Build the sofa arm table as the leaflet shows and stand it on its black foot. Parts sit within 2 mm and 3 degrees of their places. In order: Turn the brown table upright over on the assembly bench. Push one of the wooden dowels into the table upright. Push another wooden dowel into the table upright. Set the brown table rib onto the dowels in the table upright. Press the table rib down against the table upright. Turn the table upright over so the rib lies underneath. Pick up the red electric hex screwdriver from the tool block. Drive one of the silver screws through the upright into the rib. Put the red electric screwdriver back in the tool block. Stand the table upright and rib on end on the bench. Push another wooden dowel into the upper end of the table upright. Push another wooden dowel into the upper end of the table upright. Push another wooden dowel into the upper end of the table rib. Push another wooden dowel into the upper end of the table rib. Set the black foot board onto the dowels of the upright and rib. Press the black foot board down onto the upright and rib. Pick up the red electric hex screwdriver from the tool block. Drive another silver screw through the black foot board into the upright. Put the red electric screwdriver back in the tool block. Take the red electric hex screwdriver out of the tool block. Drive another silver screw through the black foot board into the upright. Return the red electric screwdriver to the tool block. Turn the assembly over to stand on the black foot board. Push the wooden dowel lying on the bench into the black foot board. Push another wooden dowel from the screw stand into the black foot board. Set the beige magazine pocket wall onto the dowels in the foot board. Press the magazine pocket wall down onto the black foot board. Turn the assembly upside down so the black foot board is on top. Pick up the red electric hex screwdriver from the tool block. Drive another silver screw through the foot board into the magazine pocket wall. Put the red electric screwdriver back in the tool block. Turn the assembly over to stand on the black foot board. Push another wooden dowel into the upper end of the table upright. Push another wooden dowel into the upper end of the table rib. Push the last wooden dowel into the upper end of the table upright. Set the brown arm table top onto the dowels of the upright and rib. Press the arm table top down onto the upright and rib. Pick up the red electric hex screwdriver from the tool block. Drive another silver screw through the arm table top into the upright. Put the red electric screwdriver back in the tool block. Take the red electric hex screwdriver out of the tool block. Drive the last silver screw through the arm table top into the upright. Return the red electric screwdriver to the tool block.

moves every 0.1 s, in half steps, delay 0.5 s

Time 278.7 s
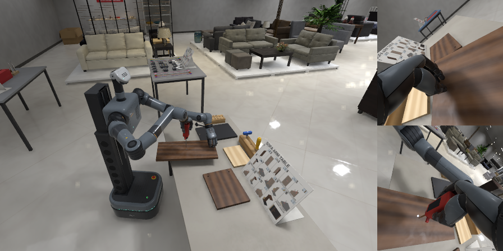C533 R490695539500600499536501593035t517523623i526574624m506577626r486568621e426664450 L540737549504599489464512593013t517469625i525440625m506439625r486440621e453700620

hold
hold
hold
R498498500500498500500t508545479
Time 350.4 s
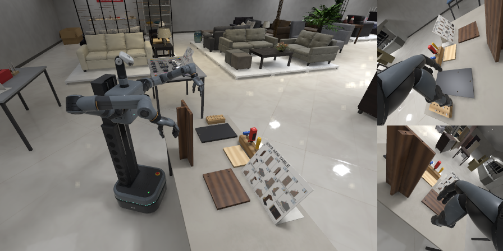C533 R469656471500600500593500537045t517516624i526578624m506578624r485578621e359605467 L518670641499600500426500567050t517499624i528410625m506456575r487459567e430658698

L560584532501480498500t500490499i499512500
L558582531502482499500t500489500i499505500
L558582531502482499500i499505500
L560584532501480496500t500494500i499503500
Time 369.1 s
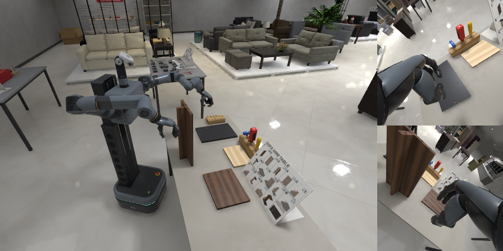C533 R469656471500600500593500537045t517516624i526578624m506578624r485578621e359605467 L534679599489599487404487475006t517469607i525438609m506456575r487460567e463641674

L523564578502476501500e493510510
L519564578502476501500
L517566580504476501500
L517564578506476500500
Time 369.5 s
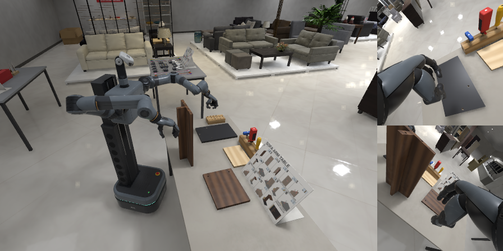C533 R469656471500600500593500537045t517516624i526578624m506578624r485578621e359605467 L546695617488598487412484456006t517469607i525438609m506456575r487460567e462647675

L515566577507478498500
L515566579507480496500
L515564577508480494500
L515566577510480495500
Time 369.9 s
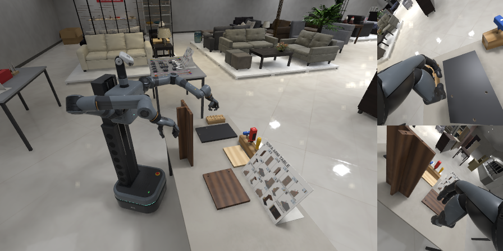C533 R469656471500600500593500537045t517516624i526578624m506578624r485578621e359605467 L551709634489598486422483440006t517469607i525438609m506456575r487460567e460650677

L516566580510480493500e505524489
L518564576510480493500
L516564573510482493500
L511564562510486495500
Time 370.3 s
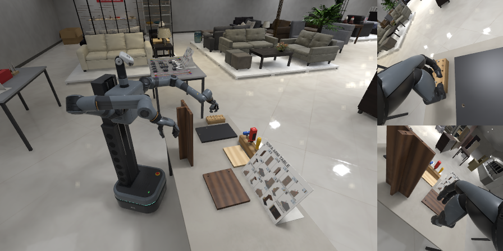C533 R469656471500600500593500537045t517516624i526578624m506578624r485578621e359605467 L554722649492599490431487429006t517469607i525438609m506456575r487460567e459654677

L508558544507488496500
L506534523
hold
L500500500
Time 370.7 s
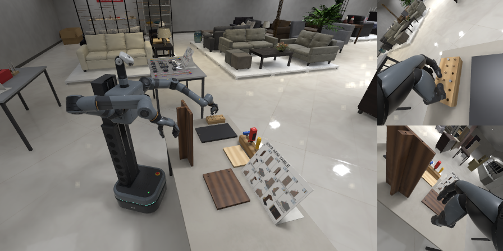C533 R469656471500600500593500537045t517516624i526578624m506578624r485578621e359605467 L558738669498600497443496418006t517469607i525438609m506456575r487460567e460663673

L498500499
L499502498
L499510496
L498522493
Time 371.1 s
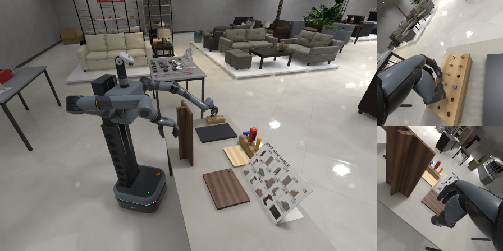C533 R469656471500600500593500537045t517516624i526578624m506578624r485578621e359605467 L560746675500600500448500415006t517469607i525438609m506456575r487460567e461668669

L497522495
L498516499
L500512500
L500510500
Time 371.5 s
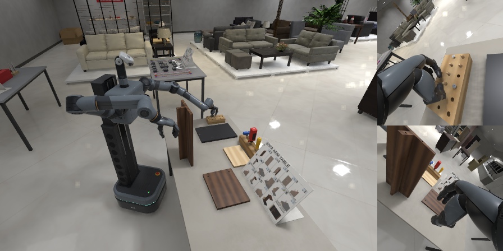C533 R469656471500600500593500537045t517516624i526578624m506578624r485578621e359605467 L559747675500600500448500415006t517469607i525438609m506456575r487460567e461668669

hold
L498502499
hold
hold
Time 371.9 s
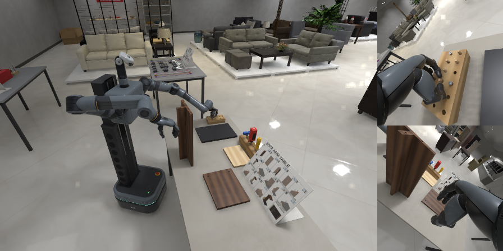C533 R469656471500600500593500537045t517516624i526578624m506578624r485578621e359605467 L559751674500600500448500415006t517469607i525438609m506456575r487460567e461670667

L500504500
L500506500t500500501
Li500499501
hold
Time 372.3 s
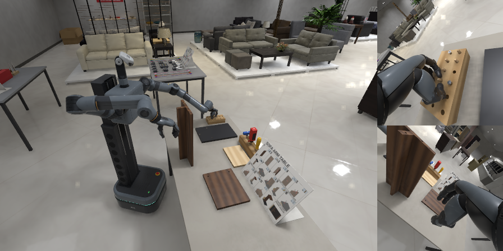C533 R469656471500600500593500537045t517516624i526578624m506578624r485578621e359605467 L559752674500600500448500415005t517469607i525439609m506456575r487460567e461671667

hold
hold
L499504502
L499500504t500498500i500502500
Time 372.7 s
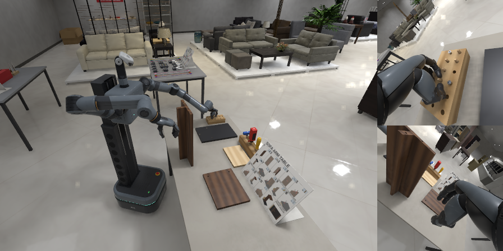C533 R469656471500600500593500537045t517516624i526578624m506578624r485578621e359605467 L559752674500600500448500415005t517469607i525439609m506456575r487460567e462671666

Lt500496500i500505500
hold
Lt500496500i500505500
L500500500i500505500
